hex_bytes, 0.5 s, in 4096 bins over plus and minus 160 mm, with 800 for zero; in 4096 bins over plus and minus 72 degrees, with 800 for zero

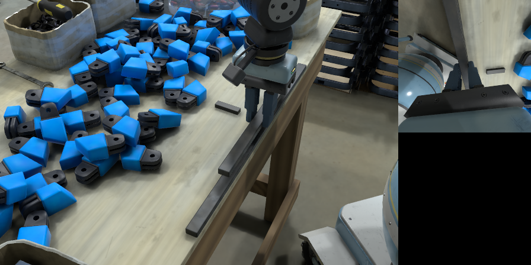R 98 495 626, 0 100 0, -88 0 47, 20. Camera 541, -1 65 76, 100 2 0

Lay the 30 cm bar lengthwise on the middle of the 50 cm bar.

80580686C800800800FFF
